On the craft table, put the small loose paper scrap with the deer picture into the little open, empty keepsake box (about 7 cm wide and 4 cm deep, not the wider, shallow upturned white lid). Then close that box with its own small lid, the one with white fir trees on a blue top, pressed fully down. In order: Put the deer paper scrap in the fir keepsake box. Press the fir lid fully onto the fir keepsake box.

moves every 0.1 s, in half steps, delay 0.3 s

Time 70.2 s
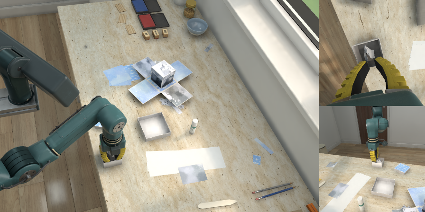C551 R488781412500600500595500532029e424740378

R500490500
R500480500
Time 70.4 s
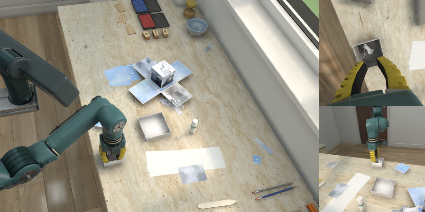C551 R488781412500600500595500532029e424740378

R500470500
R500464500500500500540
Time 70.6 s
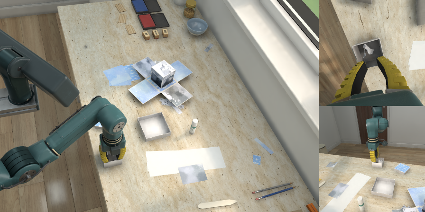C551 R488780412500600500595500532029e424740378

R500466500500500500540
R501476502500500500540
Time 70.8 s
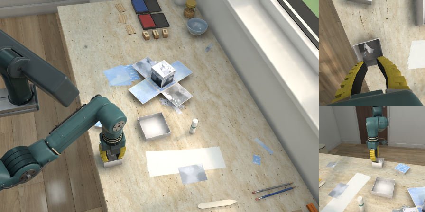C551 R488778412500600500595500532029e424739378

R500488500500500500540
R500494500500500500531
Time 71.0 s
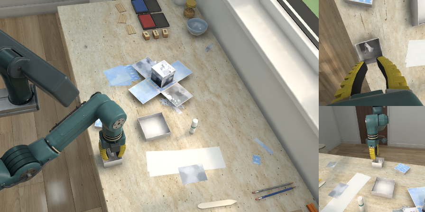C551 R488774412500600500595500532037e425738378

R500496500
hold
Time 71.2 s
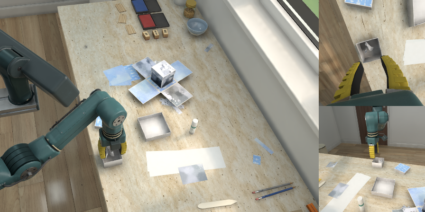C551 R488772412500600500595500532063e425737379

hold
Re498476497
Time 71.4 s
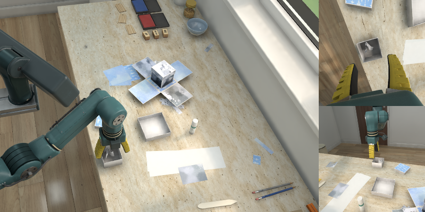C551 R488771412500600500595500532088e425737379

Re498476497
hold
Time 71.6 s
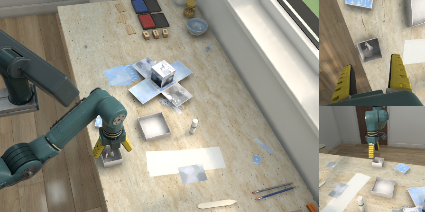C551 R488771412500600500595500532088e425737379

hold
R495500516500504500500
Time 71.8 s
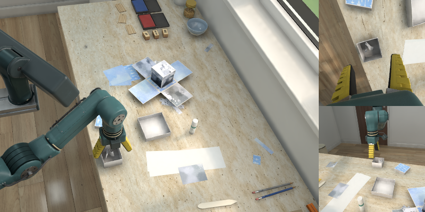C551 R488771412500600500595500532088e425736379

R491502537500510500500
R486502561500516500500
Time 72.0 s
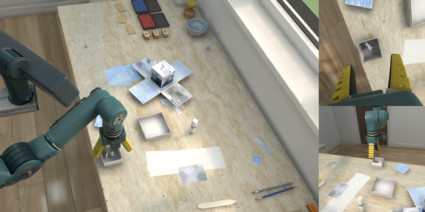C551 R488771412500600500595500532088e425736379

R482502576500520500500
R481502584500524500500
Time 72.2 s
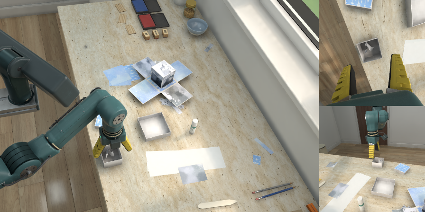C551 R487771414500600500596500529088e425735380

R481504587500524500500
R479504589500524500500
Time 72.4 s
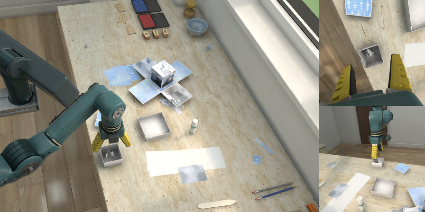C551 R486771421500600500597500523088e425734384

R478508587503524500500
R480516583503524500500
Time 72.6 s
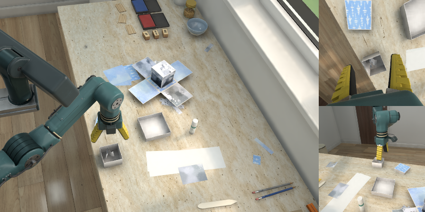C551 R484772431500600499599500514088e426732390

R483526573502522499500
R488526557502514499500
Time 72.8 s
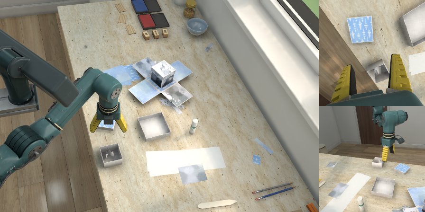C551 R481772441500600499600500504088e426730395

R492522539
R496514521
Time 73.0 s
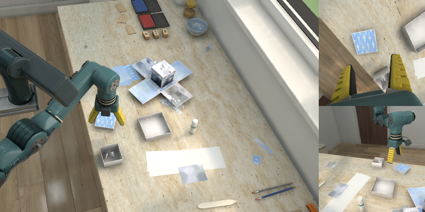C551 R479775451500600499600500493088e426729400

R497508510
R500504503
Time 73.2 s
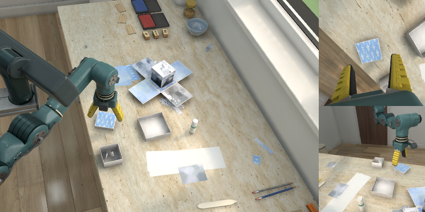C551 R478777455500600499600500491088e426728403

hold
hold
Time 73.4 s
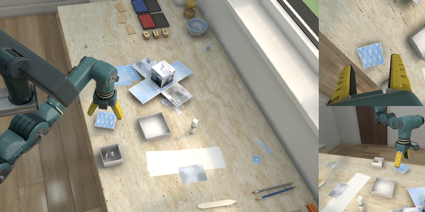C551 R477778457500600500600500491088e426728403

hold
R501512502
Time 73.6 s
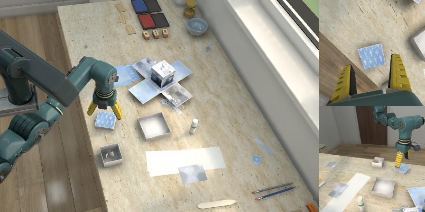C551 R477779457500600500600500491088e426728403

R504526505
R504538505
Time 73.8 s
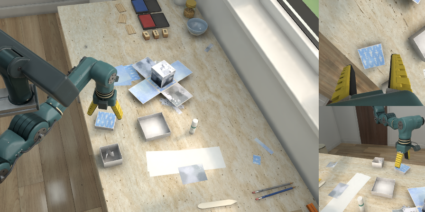C551 R477779457500600500600500491088e426728403

R504540502500502500500
R502536499
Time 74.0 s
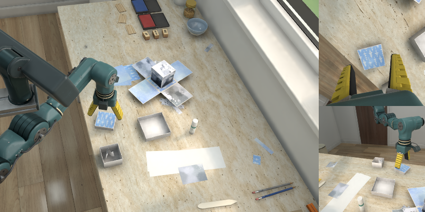C551 R478782458500600500600500491088e426729403

R500526500
hold
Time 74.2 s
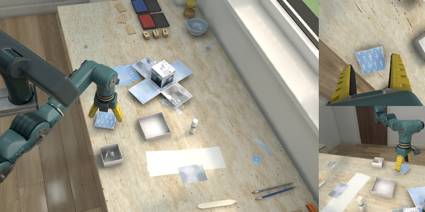C551 R478787458500600500600500491088e427730404

hold
R501500502
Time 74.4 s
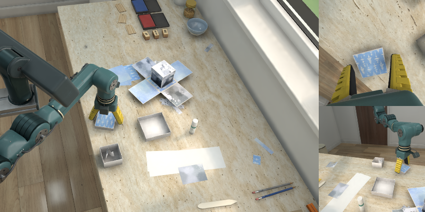C551 R478790458500600500600500491088e427731404

hold
R500500500500500500482
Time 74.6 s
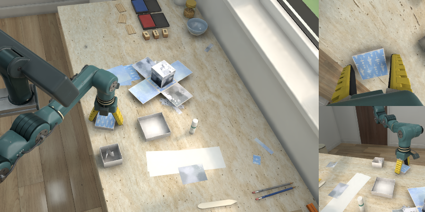C551 R478789458500600500600500491088e426731404

hold
hold
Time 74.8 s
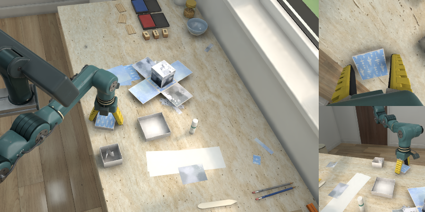C551 R478790458500600500600500491088e427731404

hold
hold
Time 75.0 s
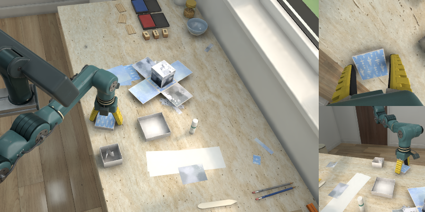C551 R478790458500600500600500491074e427731404

hold
R500482500
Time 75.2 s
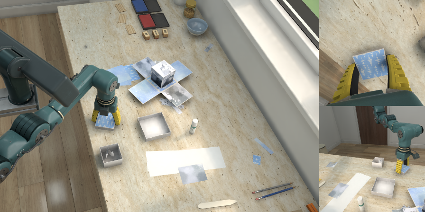C551 R478790458500600500600500491071e427731404

R500460500
R502436499502494499500
R502426489503488498500
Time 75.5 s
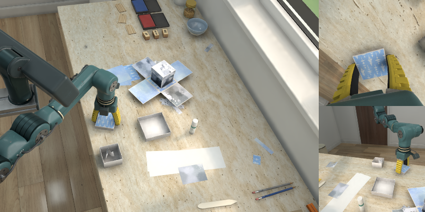C551 R478788458500600500600500491071e427731404

R507434462503482498500
R512454436503478498500
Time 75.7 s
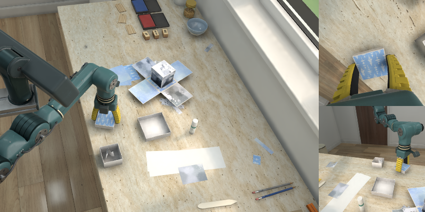C551 R478784458500600500600500491071e426729403

R516478418505476496500
R517494410505476496500
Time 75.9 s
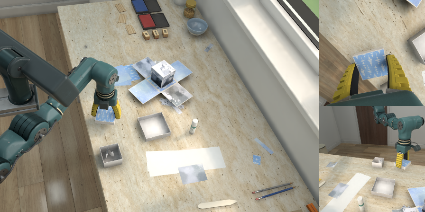C551 R478775456501600502600499497071e426729401

R517502407503474498500
R518502408503474498500
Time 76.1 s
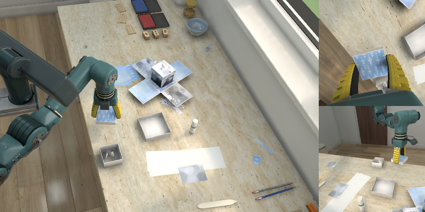C551 R480771448503600504600497505071e425731394

R518504411504476495500
R514508416504480495500
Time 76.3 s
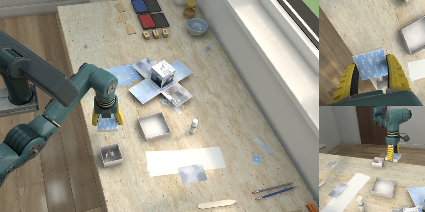C551 R482770438504600507599495515071e424734388

R510510434502488499500
R509510456500494500500
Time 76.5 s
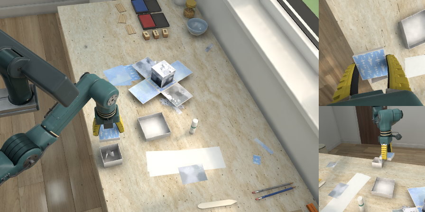C551 R484770428504599509597493524071e422737381

R506506475
R503504488
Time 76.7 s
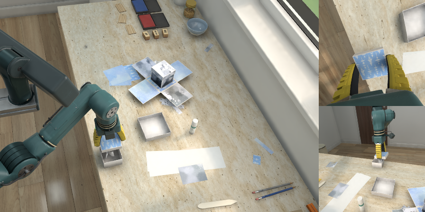C551 R485771420505599511595491531071e421739377

R501502494
hold
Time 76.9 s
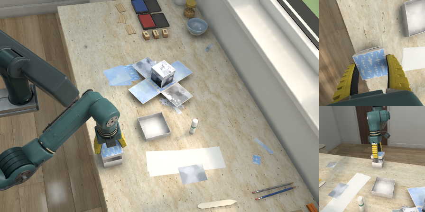C551 R486772415505599512594491532071e421740375

Re496476498
Re498476497
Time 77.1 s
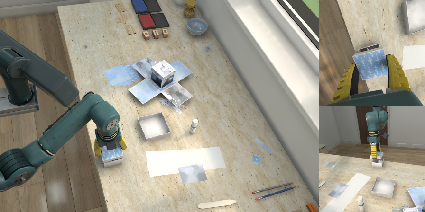C551 R486773415505599511594491532071e421740375

hold
hold
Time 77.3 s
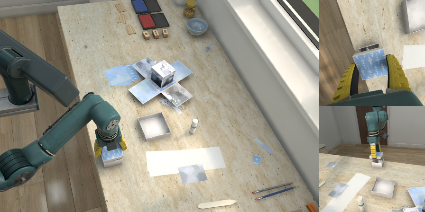C551 R486773415505599511594492532071e420739375

R498508507
R496516511
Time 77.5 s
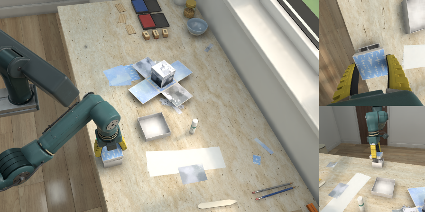C551 R486773415505599511594492532071e420738375

R496520508
R500520503
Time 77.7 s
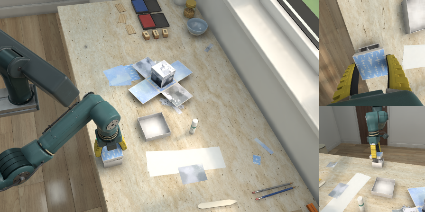C551 R486773415505599511594491532071e420738375

R500520500
R500516500
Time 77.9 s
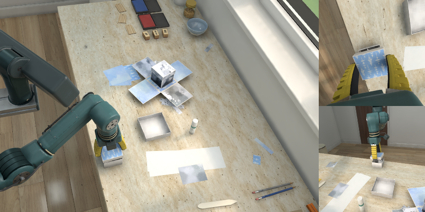C551 R486775416505599511594492532071e420739375

R501510504
R500504507
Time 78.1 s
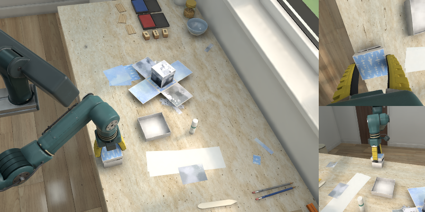C551 R486777416505599511594492532071e419740375

R503500508
R505500506
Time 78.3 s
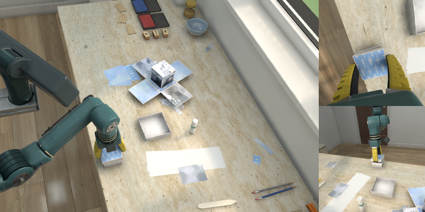C551 R486779416505599511594492532071e419740375

R505504504
R502508503
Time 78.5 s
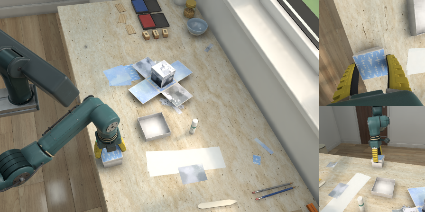C551 R486779417505599511594492532071e420740375

R501512502495500504500
R501514502489500506500
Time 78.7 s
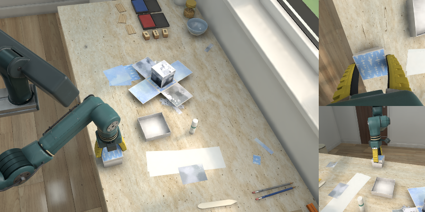C551 R487779418505599511594491532071e420740376

R502516503486500505500
R500518503485500506500
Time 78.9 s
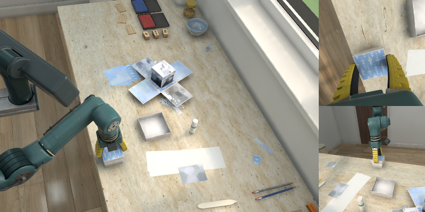C551 R487780418505599511594492532071e421740377

hold
hold
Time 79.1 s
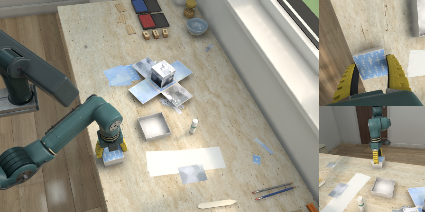C551 R487782418502600506595496532071e423739379

hold
R500500500500500500500
